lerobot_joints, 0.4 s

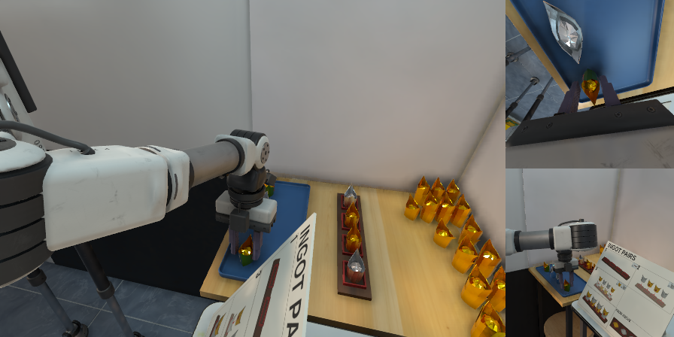R joints 39 98 -107 118 -92 79 -4, 640 95 781, -2 -14 -99, 99 -13 0, 37. Torso joints 600. Base. Camera 754 -297 1233, -20 83 -53, 98 22 -2
{"j1.pos": 39.2, "j2.pos": 97.6, "j3.pos": -107.0, "j4.pos": 118.3, "j5.pos": -92.0, "j6.pos": 79.5, "j7.pos": -4.2, "grip.pos": 34, "t1.pos": 599.9, "forward.pos": 0.0, "left.pos": 0.0, "turn_left.pos": 0.0}

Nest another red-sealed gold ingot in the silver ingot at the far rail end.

{"j1.pos": 39.2, "j2.pos": 97.6, "j3.pos": -107.1, "j4.pos": 118.3, "j5.pos": -92.0, "j6.pos": 79.4, "j7.pos": -4.2, "grip.pos": 29, "t1.pos": 599.8, "forward.pos": 0.0, "left.pos": -0.1, "turn_left.pos": 0.0}
